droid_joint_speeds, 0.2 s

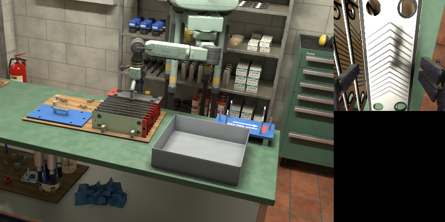R joints 1 100 85 92 80 94 17, 589 -405 113, 0 -1 -100, -93 36 0, 104. Torso joints 604. Base. Camera 2413 -536 870, -90 14 -42, 13 99 7

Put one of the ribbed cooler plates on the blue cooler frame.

[-0.01, 0.00, 0.00, 0.01, 0.00, -0.01, 0.00, 0.34, 0.000, 0.000, 0.000, 0.00]
